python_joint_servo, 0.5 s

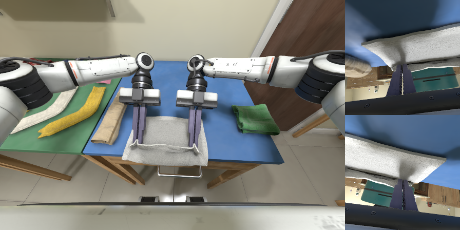R joints 91 18 -105 76 -35 104 58, 309 -66 828, -84 8 -53, -5 -100 -7, 3. L joints 87 20 -99 73 136 -115 58, 320 112 829, -84 4 -54, -5 -100 0, 5. Torso joints 218. Base. Head 0 52. Camera 145 0 1180, 62 0 -78, 0 -100 0
right.servo_j([1.581, 0.316, -1.840, 1.320, -0.608, 1.820, 1.007])
right.gripper.move(0.003)
left.servo_j([1.514, 0.348, -1.725, 1.283, 2.380, -2.010, 1.011])
left.gripper.move(0.005)
torso.move(0.218)
base.move(0.000, 0.000, 0.000)
head.move(0.001, 0.901)

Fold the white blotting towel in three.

right.servo_j([1.582, 0.329, -1.841, 1.320, -0.613, 1.830, 0.998])
right.gripper.move(0.026)
left.servo_j([1.513, 0.357, -1.725, 1.274, 2.372, -2.022, 0.997])
left.gripper.move(0.027)
head.move(0.004, 0.901)
